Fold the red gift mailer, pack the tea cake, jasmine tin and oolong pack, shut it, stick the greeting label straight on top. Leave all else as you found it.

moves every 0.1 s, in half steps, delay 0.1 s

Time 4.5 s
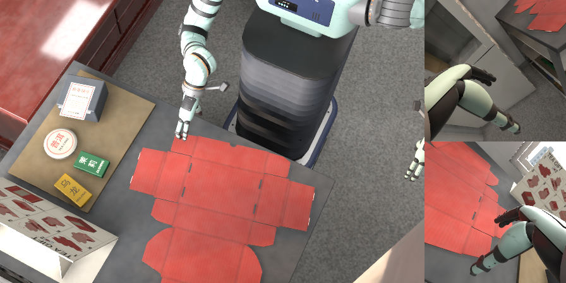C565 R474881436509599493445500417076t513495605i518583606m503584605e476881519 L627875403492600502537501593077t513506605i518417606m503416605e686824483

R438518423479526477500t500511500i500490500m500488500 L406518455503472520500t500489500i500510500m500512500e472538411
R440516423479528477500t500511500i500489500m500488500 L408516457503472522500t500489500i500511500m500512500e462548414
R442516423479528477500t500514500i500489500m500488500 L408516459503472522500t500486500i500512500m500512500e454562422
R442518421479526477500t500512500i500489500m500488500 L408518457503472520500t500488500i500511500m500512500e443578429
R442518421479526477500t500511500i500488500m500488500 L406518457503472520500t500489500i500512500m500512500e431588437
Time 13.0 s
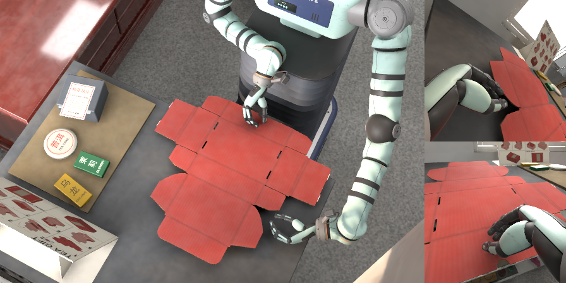C565 R527901451531574441409506460012t513527605i518552605m503552605e496889546 L534893370424514563558472576009t513471605i518450605m504450605e608860425

R500516504
hold
hold
hold
hold
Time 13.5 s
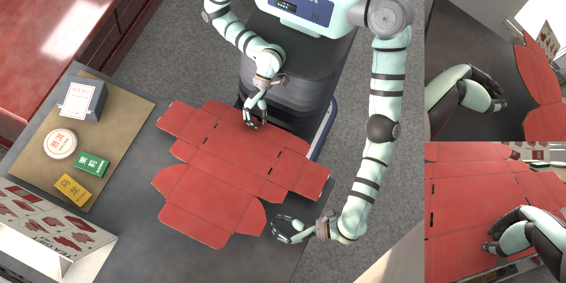C565 R527904451531574441409506460012t513527605i518552605m504552605e495889547 L534893370424514563558472576009t513471605i518450605m504450605e608860425

hold
L498496504
Rm500502501
hold
hold
L471496519
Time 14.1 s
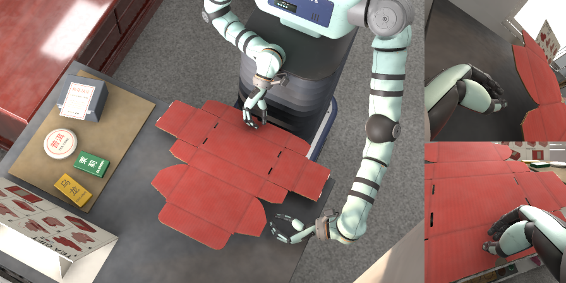C565 R527904451531574441409506460013t513527605i518552605m504552605e495889547 L534893370424514563558472576009t513471605i518450605m504450605e608860425

L442496533
L436496535
L440496533
L448496529
L457494526500502502500
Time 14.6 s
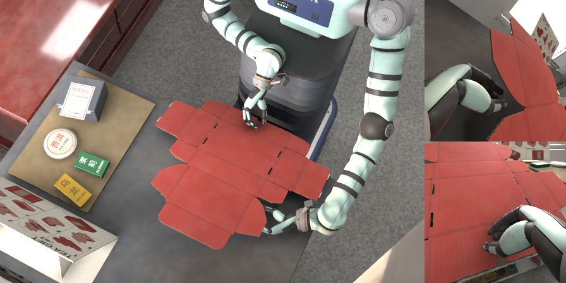C565 R527904451531574441409506460013t513527605i518552605m504552605e495889547 L520893377424514563558472576009t513471605i518450605m504450605e604864428

L475484523508502502500
R498494498498500500500 L493474520514502501500
R501472488488502501500 L503480512510502500500
R501448476476506503500
R502450460472508505500m500499500
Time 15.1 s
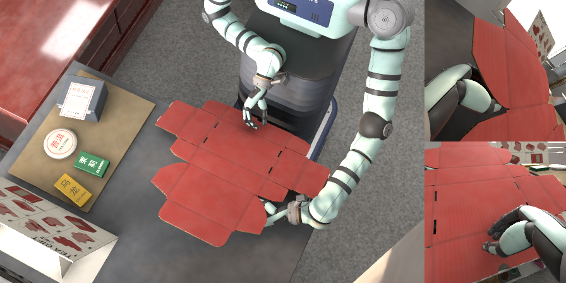C565 R527900449529571436408503461013t513527605i518552605m504553606e495889546 L515890382425509565560468573009t513471605i518450605m504450605e604865429

R501462444472506505500
R499476434472506505500e495498444 Lt500501500
R499484432470508505500e493496440
R501490430470508505500e497494440
R501496434474506505500
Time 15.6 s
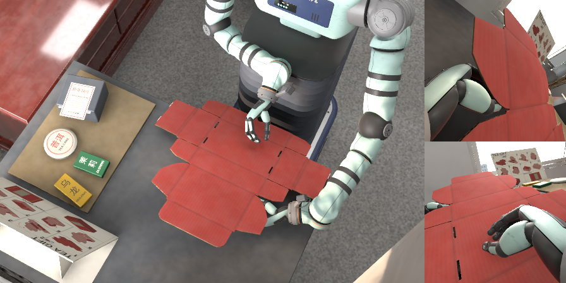C565 R527892431521552417406489469013t513527605i518552605m504552606e495888534 L515890382425509565560468573009t513472605i518450605m504450605e604865429

R502508460484502501500 L502498506504502496500
R501518488494500500500 L504500508508506494500
R502522500 L504500510510508495500
R502522502 L503502512510506495500
R502524502 L503500512510506493500t500500499
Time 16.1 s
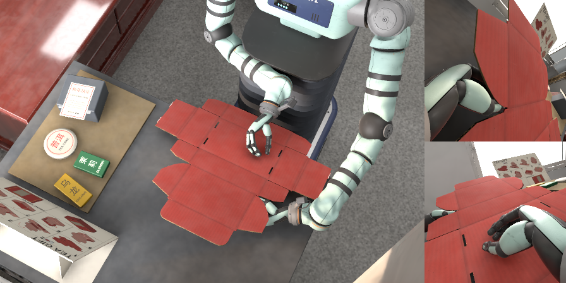C565 R528896423519543412405484472013t513527605i518552605m504553606e496887526 L516891383428507569562461568009t512471605i518450605m504450605e604864428

R502528500m499500500 L504500510510506493500
R502524500 L500498506506504496500t501503500
Lt503504501
Rm498497500 Lt504504502
L500496502t505504502
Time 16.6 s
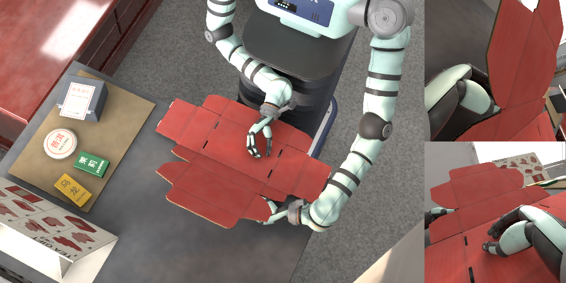C565 R528898423519543412405484472014t513527605i518552605m505555605e497888526 L517892385430505572562455564007t510470603i518450605m504450605e603863427

hold
Rm497496500 Lt506503501
hold
Rm498495500 Lt505503501
Rm498495500 Lt504503501
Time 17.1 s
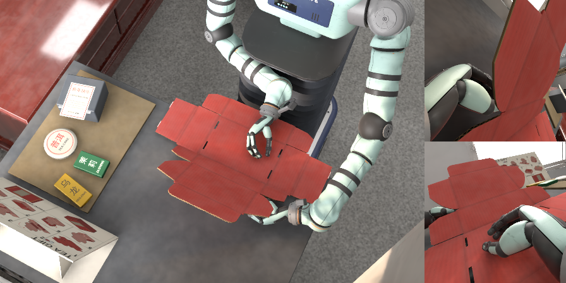C565 R528899423519543412405484472014t513527605i518552605m504554606e497888526 L517892384430505572562455564009t513471604i518450605m504450605e603863427

Rm498495499
hold
Rm499495499 L502492506502502494500
Rm499495499 L507484516505506484500t502503500
L513478527507510476500
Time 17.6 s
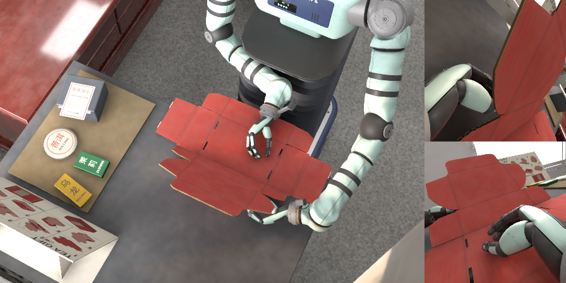C565 R528899423519543412405484472013t513527605i518552605m503553606e497888526 L517891385432506573562452562009t514472605i518450605m504450605e604862427

L516478535507510474500t501502500
Rm500496499 L518482537507510474500
L518486539505512474500t500503501e531474484
L518490541501510478500t499503501e533476486
L518492541499504484500
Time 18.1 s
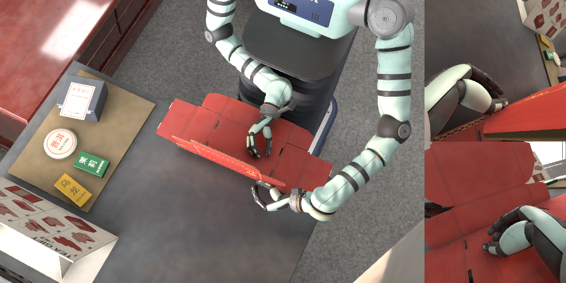C565 R528899423519543412405484472012t513527605i518552605m503551605e497887526 L522887394442517579554435554009t515471604i518450605m504450605e614858423

L520494539497500488500t498503501
Rm500498500 L520498539492498492500t497503501
L518500535490496496500t496504501
Rm499499500 L514502531486496499500
Rm499500500 L513506527484496501500t496504501
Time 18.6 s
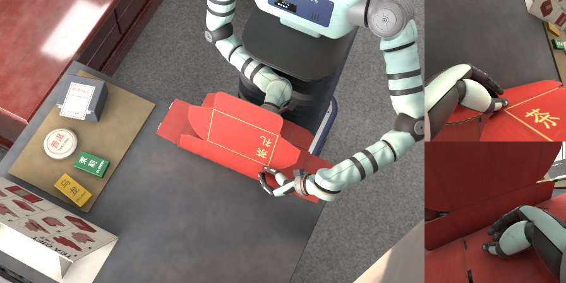C565 R528899423519543412405484472012t513527605i518552605m504550605e497887526 L527888404442527577547434559008t515470605i518450605m504450605e626856424

L511506523484496501500t496505500
Rm499500501 L509506520484496501500t495504500
Rm499501501 L507506516486498501500
L507506514490498502500
L504504510494498500500m499501500
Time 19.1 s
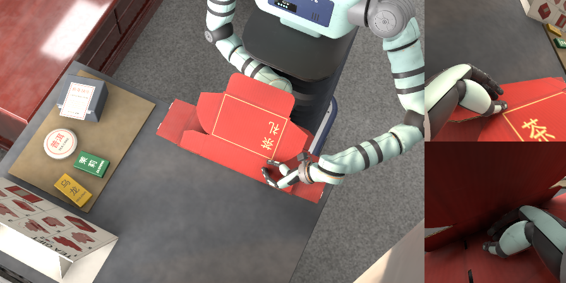C565 R528899423519543412405484472012t513527605i518552605m503551604e497887526 L530890409439537570545444570011t511473605i518450605m504449605e633857428

L502502506496500500500t499501500
Rm499502502
Lt501500500
Lt502498500m500503499
hold
Rm500503502 Lt502498500
L500498500504500498500m499503499
